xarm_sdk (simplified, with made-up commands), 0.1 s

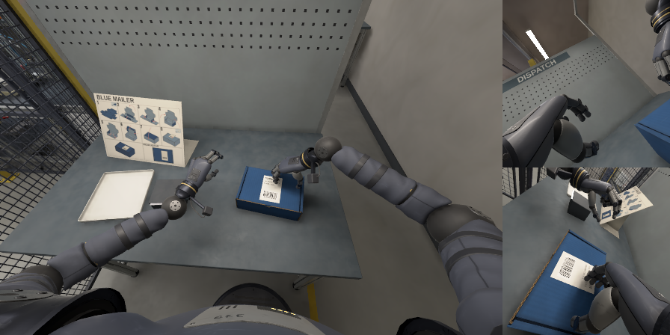R 523 -104 106, -3 -10 -99, 32 94 -10, 70, tips 15 5 124, 21 89 125, 4 90 126, -13 89 122, -27 92 108. L 560 169 151, 78 -29 -56, -53 20 -83, 45, tips 15 -17 124, 24 -77 125, 7 -76 125, -10 -40 66, -21 -39 59. Base. Head 4 51. Camera 127 4 679, 63 5 -78, 8 -100 0
right.set_servo_cartesian([523.1, -103.7, 105.9, -174.2, -0.1, 161.4])
right.set_gripper_position(618)
right.move_thumb(15.2, 4.5, 124.1)
right.move_index(21.0, 88.9, 125.4)
right.move_middle(4.1, 89.7, 125.7)
right.move_ring(-12.7, 89.4, 121.5)
right.move_little(-27.4, 91.7, 108.4)
left.set_servo_cartesian([559.7, 169.1, 151.2, -124.2, 0.1, -110.5])
left.set_gripper_position(396)
left.move_thumb(15.4, -17.0, 124.3)
left.move_index(24.1, -77.1, 125.2)
left.move_middle(6.8, -76.5, 124.9)
left.move_ring(-9.7, -40.1, 65.9)
left.move_little(-21.2, -38.9, 59.4)
base.move(0.0, 0.0, 0.0)
head.move(4.3, 50.9)

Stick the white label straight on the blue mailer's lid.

right.set_servo_cartesian([504.8, -85.0, 98.8, -174.0, -0.1, 161.5])
right.set_gripper_position(615)
right.move_thumb(15.3, 4.7, 124.1)
right.move_index(21.0, 89.1, 125.4)
right.move_middle(3.8, 89.1, 125.1)
right.move_ring(-12.6, 89.5, 121.5)
right.move_little(-27.3, 91.2, 108.1)
left.set_servo_cartesian([559.0, 169.7, 151.5, -124.1, 0.1, -110.3])
left.set_gripper_position(395)
left.move_thumb(15.4, -16.9, 124.3)
left.move_ring(-9.7, -40.1, 66.1)
left.move_little(-21.0, -39.0, 58.6)
